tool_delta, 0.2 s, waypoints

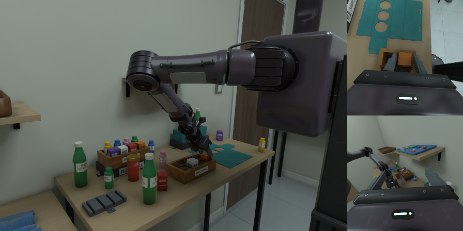R 373 15 1149, -97 7 -23, -23 9 97, 110. L 162 375 943, 48 76 44, 68 -1 -73, 46. Base. Camera 458, 1 20 98, 100 -3 0

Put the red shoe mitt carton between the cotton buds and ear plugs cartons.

R500500500500500500500 L510500474501497496500 B500500500
